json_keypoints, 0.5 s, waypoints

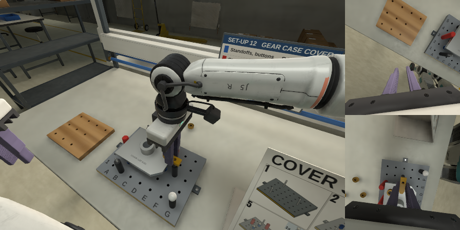R 373 122 115, 0 0 -100, -99 16 1, 19. L 200 470 163, 0 0 -100, 47 -88 0, 27. Base. Camera 148 31 500, 69 27 -67, 37 -93 0
{"right": {"points": [373.3, 121.7, 235.4, 392.2, 119.0, 115.3, 353.4, 125.3, 115.5]}, "left": {"points": [199.7, 470.7, 283.1, 211.1, 450.0, 163.2, 189.0, 490.9, 163.1]}, "base": [0.0, 0.0, 0.000]}

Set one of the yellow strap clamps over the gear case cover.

{"right": {"points": [372.9, 122.3, 225.2, 382.3, 121.2, 105.1, 362.5, 124.4, 105.2]}, "left": {"points": [199.7, 470.6, 283.2, 211.1, 449.9, 163.2, 189.0, 490.8, 163.1]}, "base": [-0.2, 0.0, 0.000]}
